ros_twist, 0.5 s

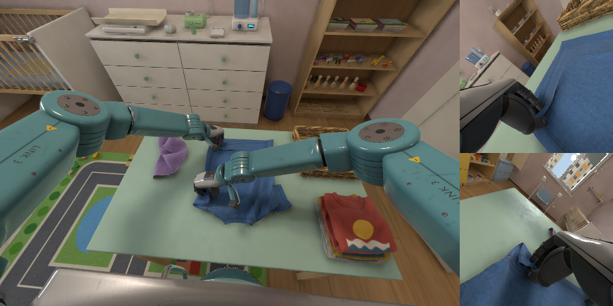R 395 109 801, 1 5 -100, 17 98 5, 15, tips 16 31 124, 21 62 125, 4 60 126. L 612 104 800, 0 0 -100, -91 42 0, 14, tips 15 -30 124, 21 -58 126, 4 -60 125. Base. Camera 135 6 1378, 61 5 -79, 9 -100 0

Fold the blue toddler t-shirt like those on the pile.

right_twist: {linear: {x: 0.000, y: 0.000, z: 0.000}, angular: {x: 0.00, y: 0.00, z: 0.00}}
right_gripper: {position: 0.000}
right_thumb: {thumb_x: -0.002, thumb_y: 0.009, thumb_z: 0.000}
right_index: {index_x: 0.000, index_y: -0.014, index_z: 0.000}
right_middle: {middle_x: 0.000, middle_y: -0.017, middle_z: -0.001}
left_twist: {linear: {x: 0.000, y: 0.000, z: 0.000}, angular: {x: 0.00, y: 0.00, z: 0.00}}
left_gripper: {position: 0.000}
left_thumb: {thumb_x: -0.002, thumb_y: -0.011, thumb_z: 0.000}
left_index: {index_x: 0.000, index_y: 0.014, index_z: 0.002}
left_middle: {middle_x: 0.000, middle_y: 0.015, middle_z: 0.000}
cmd_vel: {linear: {x: 0.000, y: 0.000}, angular: {z: 0.000}}
